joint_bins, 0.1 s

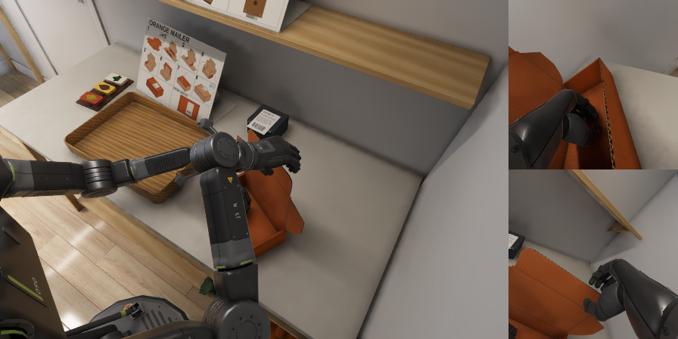R joints 71 17 -54 94 18 -94 57, 607 -67 292, 31 -3 -95, 94 -10 31, 30, tips 16 26 123, 21 70 125, 4 72 124, -12 70 121, -28 71 109. L joints 42 11 -30 65 71 -73 -66, 526 24 20, 3 -21 -98, -11 97 -21, 11, tips 16 -35 123, 21 -62 125, 4 -62 125, -13 -62 121, -27 -64 109. Torso joints 306. Base. Camera 268 -421 894, 38 49 -78, 80 -60 1

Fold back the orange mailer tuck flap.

126 129 127 129 126 129 129 75 128 129 128 128 127 128 128 126 129 128 127 128 128 128 128 128 128 128 128 128 128 128 96 128 129 128 128 128 128 128 128 128 128 128 128 128 128 128 128 128 128 128
